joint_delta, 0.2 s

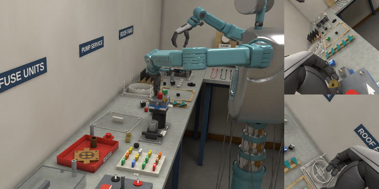R joints 81 74 -50 114 81 -81 24, 472 -339 346, 1 0 -100, 97 26 1, 36, tips 14 21 124, 24 72 125, 6 73 125. L joints 97 39 -102 88 116 -49 -42, 513 119 177, -1 1 -100, -18 98 1, 16, tips 16 -32 124, 24 -61 125, 6 -64 125. Torso joints 332. Base. Camera 190 1695 699, 23 -92 -32, -97 -26 4

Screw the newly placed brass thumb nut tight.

R501499500498500499499499t500500500i500500500m500500500 L440415596320576272168485t495488496i499504499m500506498 T499 B500500500
